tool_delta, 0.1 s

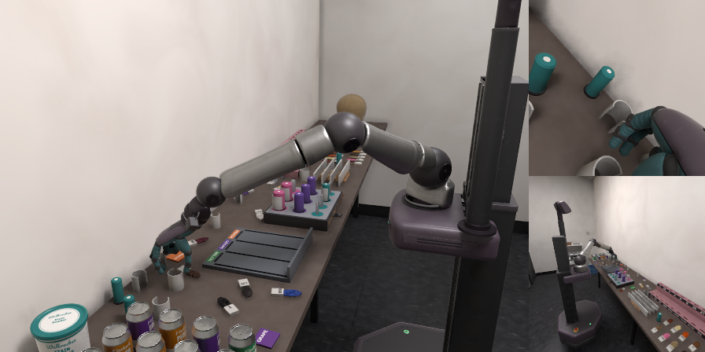R -253 584 973, 1 100 0, -100 1 9, 49, tips 16 14 124, 24 78 125, 6 78 125, -10 40 66, -21 39 60. Base. Camera 642, -1 33 94, 100 3 0

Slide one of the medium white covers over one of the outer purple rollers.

R500499516500500501492t499504500i500495500m500495500r500500499l500500500
